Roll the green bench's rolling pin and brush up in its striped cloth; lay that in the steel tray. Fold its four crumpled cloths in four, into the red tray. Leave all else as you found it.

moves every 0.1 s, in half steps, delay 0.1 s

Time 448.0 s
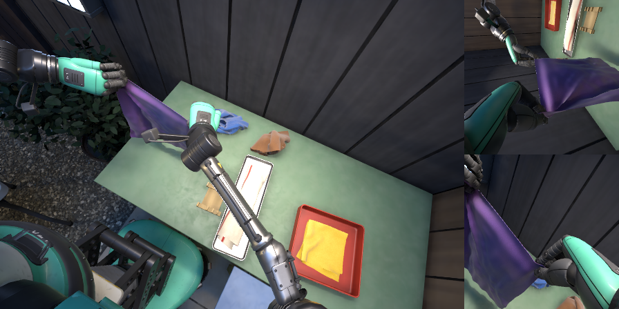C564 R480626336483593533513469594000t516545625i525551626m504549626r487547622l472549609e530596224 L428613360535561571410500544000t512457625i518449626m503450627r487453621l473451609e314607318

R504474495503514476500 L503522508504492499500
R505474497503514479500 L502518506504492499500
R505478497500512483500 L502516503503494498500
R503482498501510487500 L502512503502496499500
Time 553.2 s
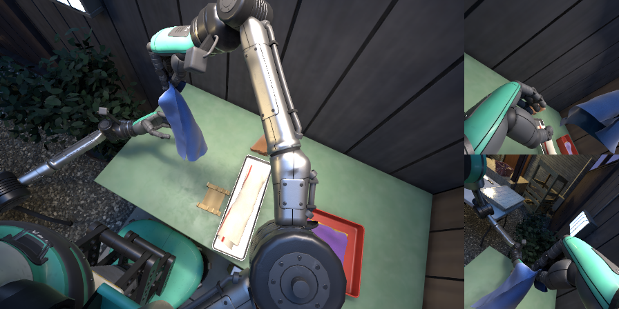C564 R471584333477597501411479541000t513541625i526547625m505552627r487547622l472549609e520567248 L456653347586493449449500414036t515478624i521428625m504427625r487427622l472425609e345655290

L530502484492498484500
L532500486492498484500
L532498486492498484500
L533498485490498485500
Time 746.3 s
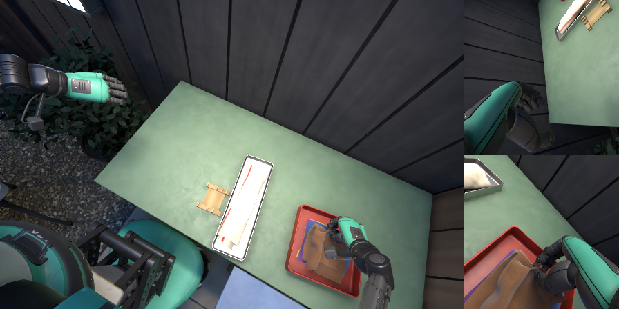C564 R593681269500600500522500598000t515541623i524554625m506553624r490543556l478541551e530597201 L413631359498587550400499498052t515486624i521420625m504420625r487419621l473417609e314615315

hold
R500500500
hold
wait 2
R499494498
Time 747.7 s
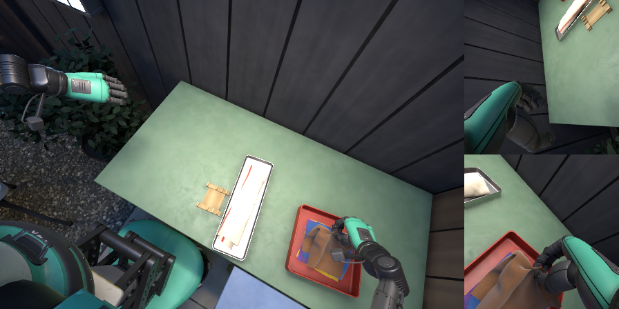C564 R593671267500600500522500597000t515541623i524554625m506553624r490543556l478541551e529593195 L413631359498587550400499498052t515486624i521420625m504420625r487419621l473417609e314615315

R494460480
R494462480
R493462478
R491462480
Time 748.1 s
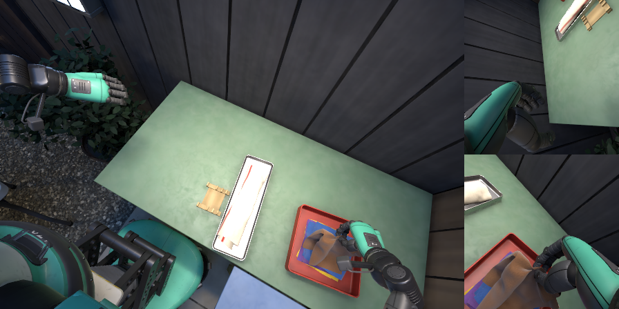C564 R591663262500600500522500597000t515541623i524554625m506553624r490543556l478541551e527590189 L413631359498587550400499498052t515486624i521420625m504420625r487419621l473417609e314615315

R490462482
R492460484
R492460484
R490460485500502500500
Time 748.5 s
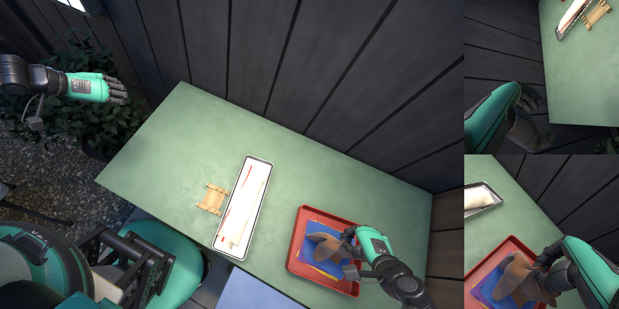C564 R589655259500600500522500597000t515541623i524554625m506553624r490543556l478541551e524588183 L413631359498587550400499498052t515486624i521420625m504420625r487419621l473417609e314615315

R488462489e489500476
R488460489500502500500e490500478
R488460489498502501500e491502480
R489460491
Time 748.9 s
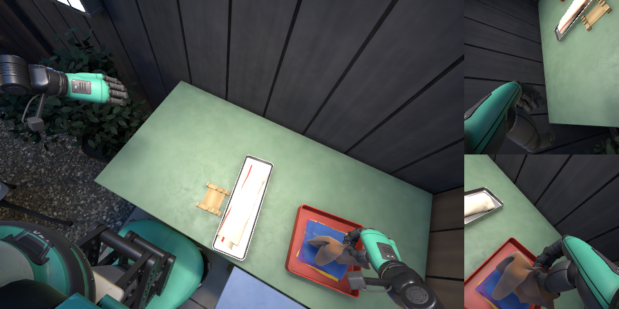C564 R587646256501600500524500597000t515541623i524554625m506553624r490543556l478541551e522588178 L413631359498587550400499498052t515486624i521420625m504420625r487419621l473417609e314616315

R488470493501502502500
R491478497501502502500
R493484497
R496490498
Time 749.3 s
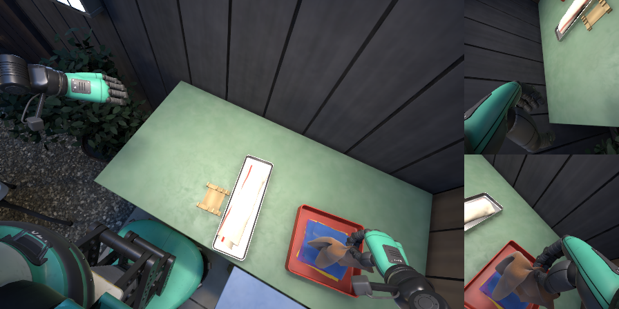C564 R585641255500600500525500597000t515541623i524554625m506553624r490543556l478541551e520587175 L413631359498587550400499498052t515486624i521420625m504420625r487419621l473417609e314615315

hold
hold
hold
hold
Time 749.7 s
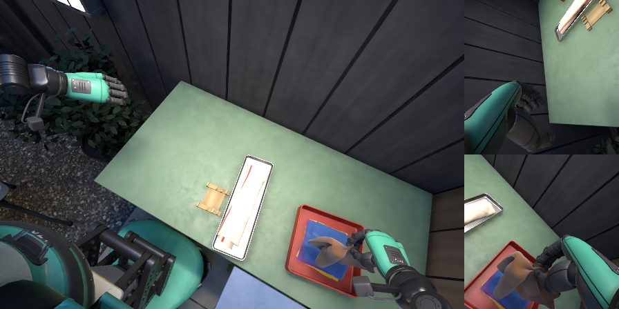C564 R585640255500600500525500597000t515541623i524554625m506553624r490543556l478541551e520587174 L413631359498587550400499498052t515486624i521420625m504420625r487419621l473417609e314615315

hold
hold
hold
hold
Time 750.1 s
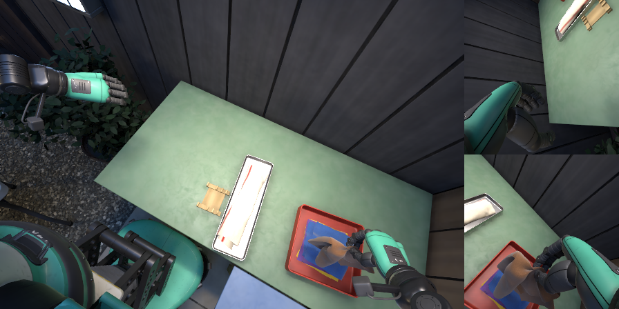C564 R585640255500600500525500597000t515541623i524554625m506553624r490543556l478541551e520587174 L413631359498587550400499498052t515486624i521420625m504420625r487419621l473417609e314615315

hold
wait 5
R493498504500504500500 L502498499498498497500t500497500i500503500m500503500r500503500l500503500
R483494511500508500500 L506500498493496493500t500495500i500505500m500505500r500505500l500505500
R470490520500512500500 L509500496489492488500r500505500l500505500
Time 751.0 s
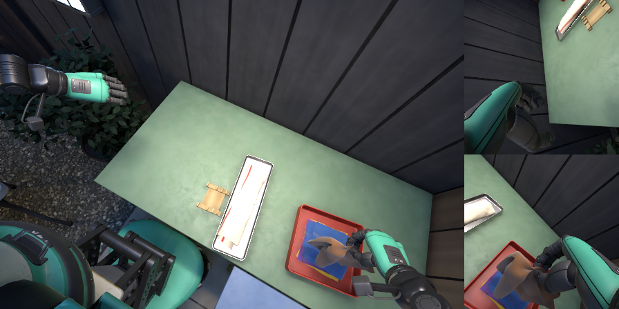C564 R584640255500600500526500597000t515541623i524554625m506553624r490543556l478541551e520587174 L414631359499587549400500497051t515486624i521420625m504420625r487420622l473418609e314616315

R460488527500516500500 L513500494485490486500t500496500i500505500m500505500r500505500l500504500
R452484533501520502500 L515500494482490481500t500501500i499500500m500500501r500503500
R445482537502522503500 L517502493480488477500t500495500i500503500m500501500
R443482541501522502500 L517502493480488477500t500499501i500501500m500501500
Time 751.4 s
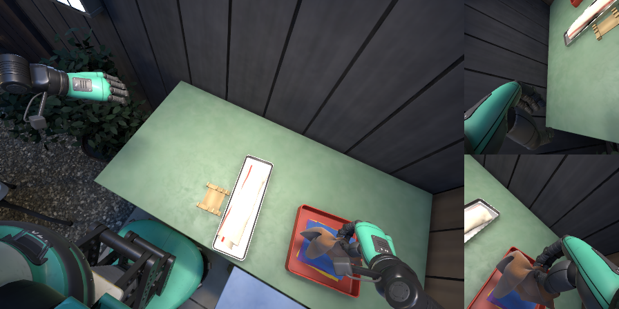C564 R577637260499600501536500593000t515541623i524554625m506553624r490543556l478541551e518586171 L416631357505591540401510491040t515481624i521426625m504426625r487426622l472424609e315617314

R443484541499522503500 L517502493480488477500t500496500i500502500m500502499
R442484542499524503500 L515504494480488477500t501489498i500506499m500505499
R441484545502524503500 L515506494478486479500t500501500i500500501m500501500
R441482545502524503500 L514504495478486479500t499503501i500499501
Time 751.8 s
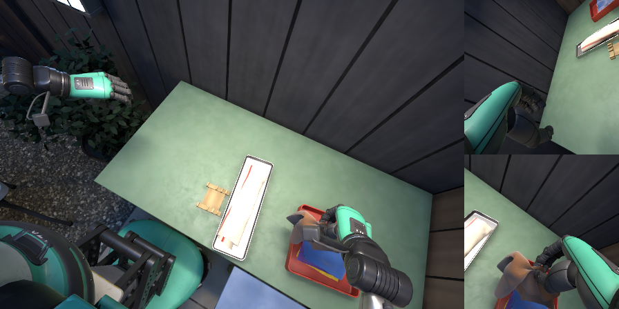C564 R565634269497600501551500586000t515541623i524554625m506553624r490543556l478541551e517585171 L420632356517595527405523480033t516476624i521428625m504428625r487426622l472424609e314620312

R441484545502524503500 L514504495480488477500t499506501
R440484548502524503500 L511506495480488477500m500499500
R439484549502526503500 L511506495480488477500
R438484552504528502500 L509508496481488479500
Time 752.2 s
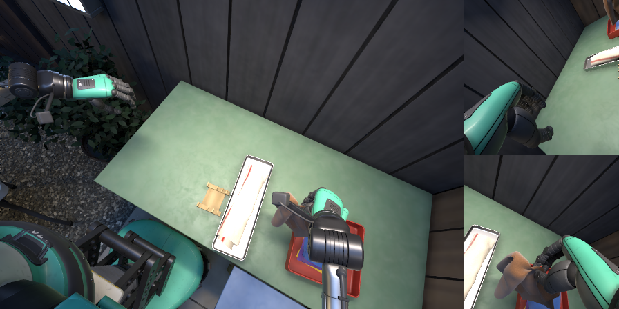C564 R552631279496600504565500576000t515541623i524554625m506553624r490543556l478541551e520585175 L424633354530594515412534467037t515479624i521428626m504428625r487426622l472424609e314624309

R438486552504528502500 L511508498481488479500
R437486553505528504500 L509508499478486479500
R438486554505528504500 L508508497478486479500
R439486556504528502500 L507510496481488479500
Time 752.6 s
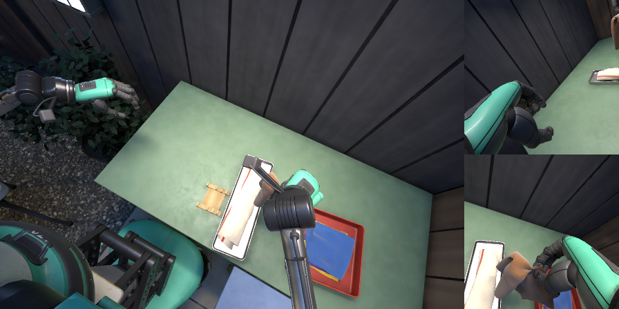C564 R539628290494600508579499562000t515541623i524554625m506553624r490543556l478541551e525586184 L426635353544590505421541454037t515479624i521428626m504427625r487426622l472424609e314628305

R438486554504528502500e525508587 L508510497481488479500
R439486553505528504500e519504589 L509512496480488477500
R443484551505528504500e512502593 L508510497480488477500
R444488550504528502500e507504599 L508512494481488479500
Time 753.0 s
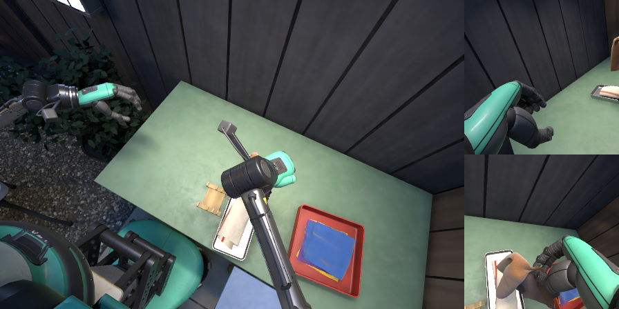C564 R527625301494599513589500545000t515541623i524554625m506553624r490543556l478541551e530588201 L428637352557582497433544441037t515479624i521428626m504427625r487426622l472424609e314633300

R446488549504530502500e501502598 L508510497481488479500
R447488550504532502500 L507514496479488480500
R449486549506532501500 L508512497479488480500
R448488548506532501500 L508514494481488479500
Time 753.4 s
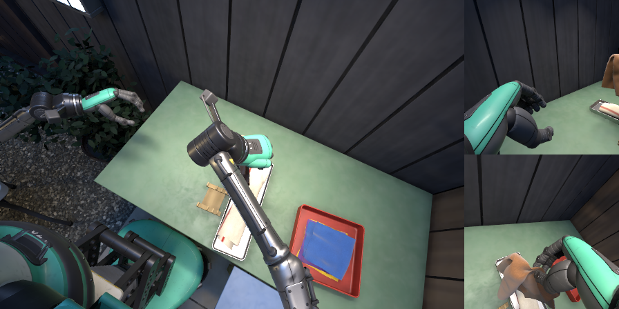C564 R516622312495598517597501524000t515541623i524554625m506553624r490543556l478541551e531589222 L431639351569571491445544429037t515479624i521428626m504427625r487426622l472424609e315638294

R449488546506532501500e477490591 L507512496481488479500
R451488545507532503500e471470585 L507512496481488479500
R454488546506532501500e468460577 L508514497480488477500
R454488543506532501500e461456575 L509512496480488477500
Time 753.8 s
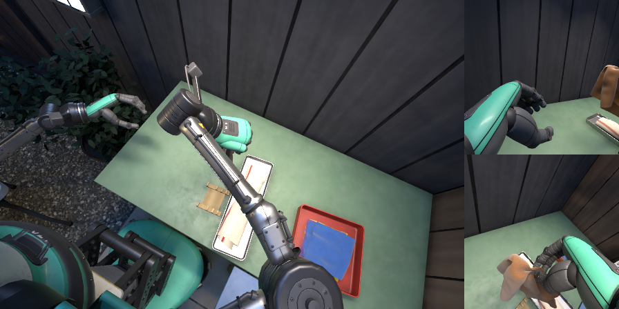C564 R505620322498598522600502501000t515541623i524554625m506553624r490543556l478541551e527587241 L432641350580559488458541419037t515479624i521428626m504427625r487426622l472424609e318644287

R455490540506532501500e458452567 L508514494479488480500
R458488538507532503500e455456562 L508512494481488479500
R459488535506532501500e453466559 L508514494481488479500
R460490534506532501500e451472555 L508516494481488479500
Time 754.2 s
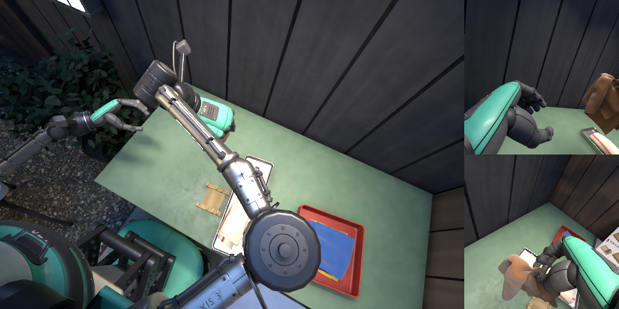C564 R496618331503597525598503478000t515541623i524554625m506553624r490543556l478541551e518577255 L435644349589544487471534411037t515479624i521428626m504427625r487426622l472424609e322649279

R460492534506532501500e447466550 L507514496481488479500
R462492533506532501500e442466547 L507514496479488480500e511506478
R461490531506532498500e441468545 L508514494480488482500e529518461
R463492530506532498500e439476542 L508518494482488481500e536522454
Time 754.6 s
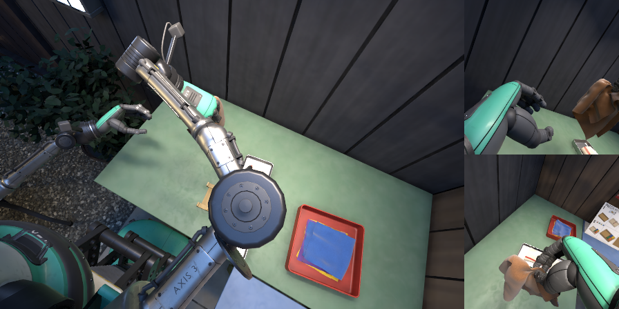C564 R488616338508596528590505456000t515541623i524554625m506553624r490543556l478541551e507571266 L436646348595528490483524404037t515479624i521428626m504427625r487426622l472424609e326652272

R464492529507532500500e438476537 L508514494481488479500
R467492527506532501500e438478533 L508514494481488479500
R466496525506530501500e436482531 L508516494482488481500
R469496521503526501500e425458522 L507514496483490482500
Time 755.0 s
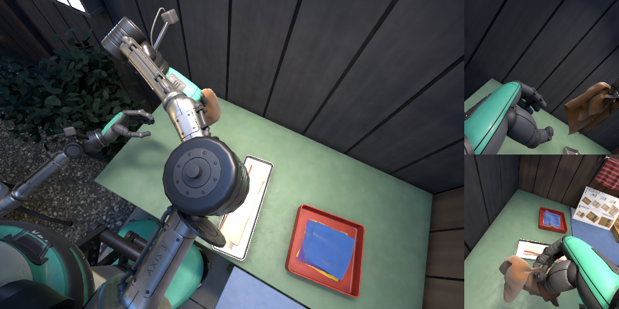C564 R481615344515595528577507436000t515541623i524554625m506553624r490543556l478541551e494566274 L438649347599513496494512401037t515479624i521428626m504427625r487426622l472424609e333656263

R474498515503524501500e406426508 L507512496484492484500
R483492511504520499500e413432501 L505508497489494488500
R490490510504514499500e441466502 L502506496492494491500
R495496506503508501500e472492505 L501504497
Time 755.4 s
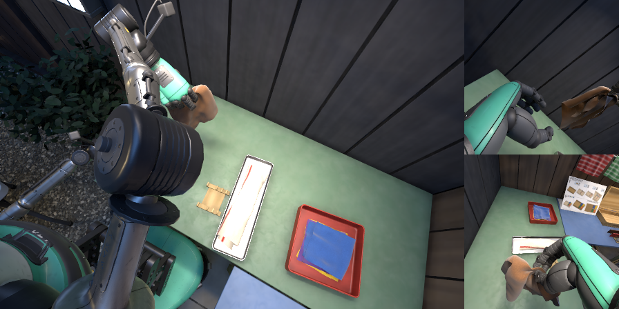C564 R476615348520594528566508425000t515541623i524554625m506553624r490543556l478541551e477555277 L440651347600503500500502400037t515479624i521428626m504427625r487426622l472424609e336657259

hold
hold
hold
hold
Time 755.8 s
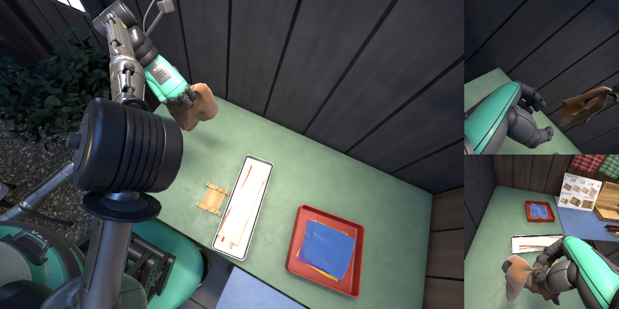C564 R475614349522594528562509422000t515541623i524554625m506553624r490543556l478541551e474554277 L440652347600500502502500400037t515479624i521428626m504427625r487426622l472424609e337657257

hold
hold
hold
hold
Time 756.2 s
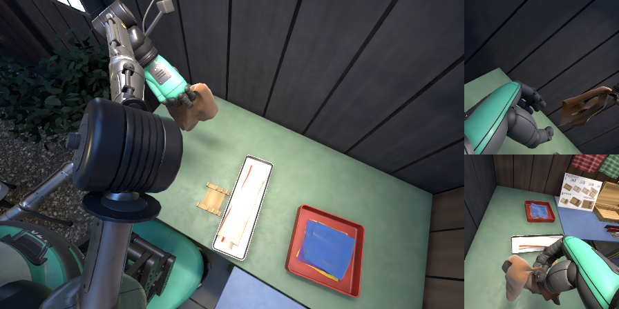C564 R475614349522594528562509422000t515541623i524554625m506553624r490543556l478541551e474554277 L440652347600500502502500400037t515479624i521428626m504427625r487426622l472424609e337657257

hold
hold
hold
hold
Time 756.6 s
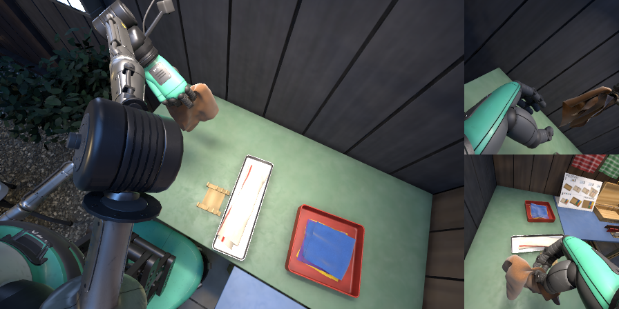C564 R475614349522594528562509422000t515541623i524554625m506553624r490543556l478541551e474554277 L440652347600500502502500400037t515479624i521428626m504427625r487426622l472424609e337657257

Le481496518
L500500500e468492531
Le466490532
Le476492526
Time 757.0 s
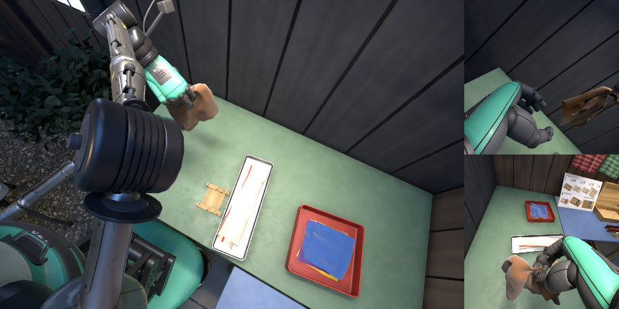C564 R475614349522594528562509422000t515541623i524554625m506553624r490543556l478541551e474554277 L440652347600500502502500400037t515479624i521428626m504427625r487426622l472424609e334656260

Le482492520
Le487494516
hold
Le491496511
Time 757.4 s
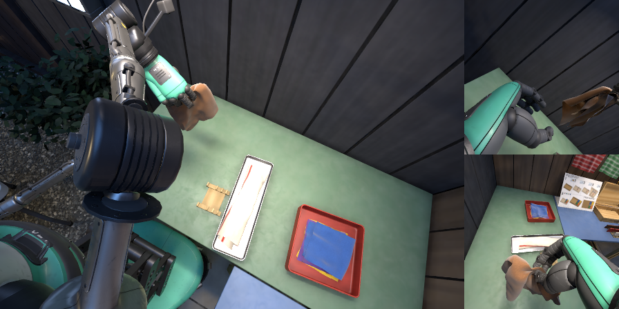C564 R475614349522594528562509422000t515541623i524554625m506553624r490543556l478541551e474553277 L440652347600500502502500400037t515479624i521428626m504427625r487426622l472424609e330655265

hold
Le491494511
L500500500
Le491496511
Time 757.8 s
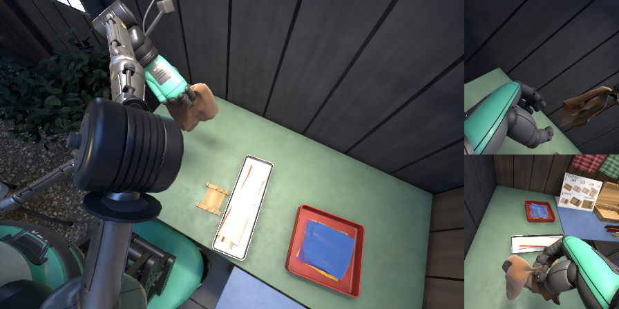C564 R475614349522594528562509422000t515541623i524554625m506553624r490543556l478541551e474554277 L440652347600500502502500400037t515479624i521428626m504427625r487426622l472424609e328654266

Le491496511
Le491496511
Le492494510
Le491494511
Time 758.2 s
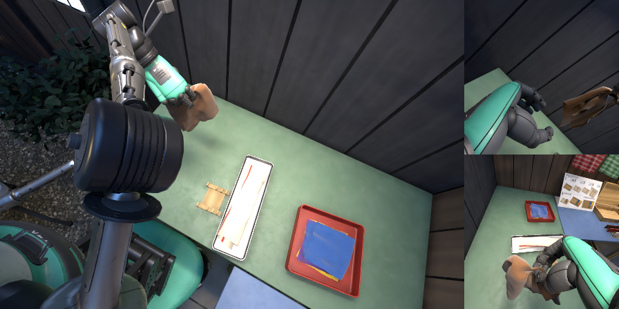C564 R475614349522594528562509422000t515541623i524554625m506553624r490543556l478541551e474554277 L440652347600500502502500400037t515479624i521428626m504427625r487426622l472424609e327653269

Le490494514
Le488494515
L500498500499498498500e490492517
R497498499 L503498501499496498500e498498508
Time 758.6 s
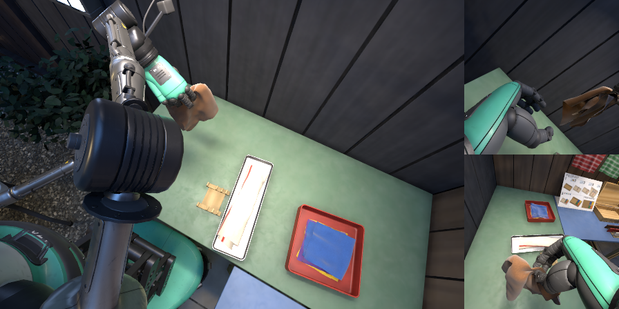C564 R475614349522594528562509422000t515541623i524554625m506553624r490543556l478541551e474554277 L440652347600500502502500400037t515479624i521428626m504427625r487426622l472424609e325652271

R496500501 L508500502500494500500
R492500503 L517504500500492500500
R489498505 L520504501501488497500
R485500506 L524504500501484497500
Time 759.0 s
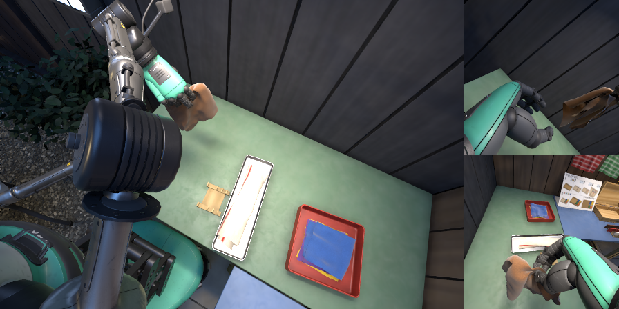C564 R475614349522594528562509422000t515541623i524554625m506553624r490543556l478541551e473554278 L441652347600500505505500400037t515479624i521428626m504427625r487426622l472424609e326653272

R483500507 L527504501501480497500
R483500507 L530504501501480497500
R485498506 L531504503501480497500
R486498505 L528504503502482499500e571512454
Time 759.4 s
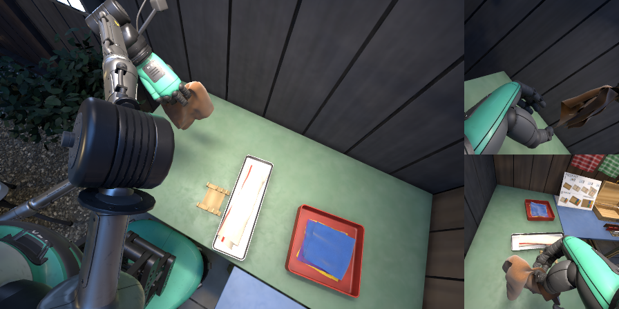C564 R471614351521594528562509422000t515541623i524554625m506553624r490543556l478541551e470556279 L447653348598497518518500402037t515479624i521428626m504427625r487426622l472424609e339658262

R487500506e496514508 L524502500500484500500e564506459
R489500505 L517502500499488498500e551502465
R492500503 L513502501499492498500
L506502501500496500500
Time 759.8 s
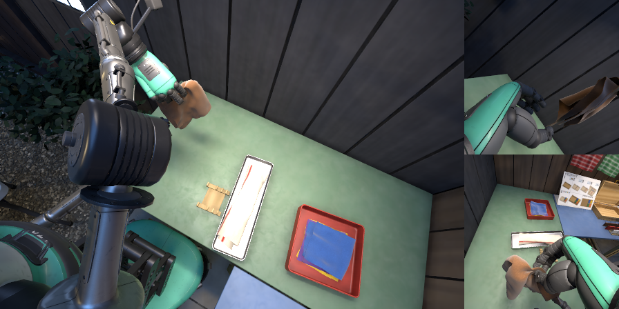C564 R469614352521594528562509422000t515541623i524554625m506553624r490543556l478541551e469558280 L452654348596497529529500404037t515479624i521428626m504427625r487426622l472424609e353660253

hold
hold
hold
hold
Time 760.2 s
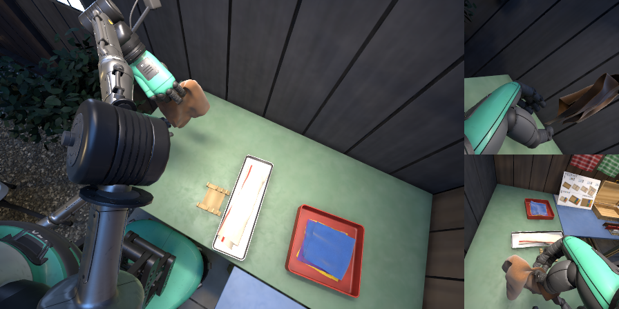C564 R468614352522594528562509422000t515541623i524554625m506553624r490543556l478541551e468558281 L453654349595497531531500405037t515479624i521428626m504427625r487426622l472424609e355660252

hold
hold
hold
hold
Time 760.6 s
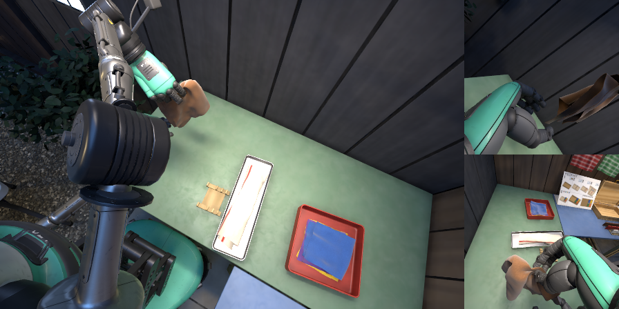C564 R468614352522594528562509422000t515541623i524554625m506553624r490543556l478541551e468558281 L453654349595497531531500405037t515479624i521428626m504427625r487426622l472424609e355660252

hold
hold
L506500501
L509500503
L513500505
